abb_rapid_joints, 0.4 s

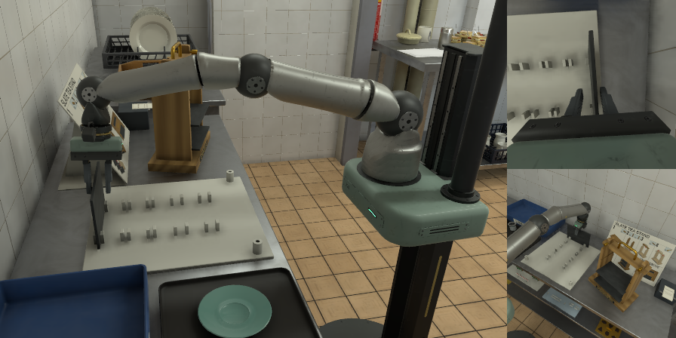R joints 5 69 -12 34 24 76 77, 775 -57 117, 7 20 -98, 100 -3 7, 32. Torso joints 584. Base. Camera 671 949 650, -24 -86 -45, -97 25 2
MoveAbsJ [4.7,68.9,-11.7,34.2,23.9,76.3,76.8], vmax, fine, tool0;
g_MoveTo 31.8;
Set_torso [583.7];
Set_base [0.0,0.0,0.0];

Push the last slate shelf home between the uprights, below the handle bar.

MoveAbsJ [4.6,68.7,-11.8,34.7,23.9,75.7,77.2], vmax, fine, tool0;
g_MoveTo 0.0;
Set_base [-0.2,0.0,0.0];
